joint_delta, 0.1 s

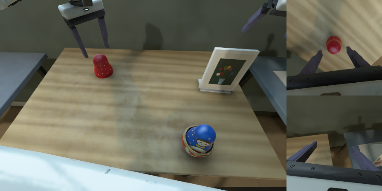R joints 81 45 -56 82 -125 87 37, 673 -351 206, 60 -11 -79, -17 -99 1, 128. L joints 99 38 -89 68 -86 98 -97, 569 288 128, -1 0 -100, -80 60 1, 91. Torso joints 390. Base. Head 10 54. Camera 142 13 440, 58 10 -81, 17 -98 0

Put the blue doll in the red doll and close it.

L499503501506498494503500 B500500500 E500500
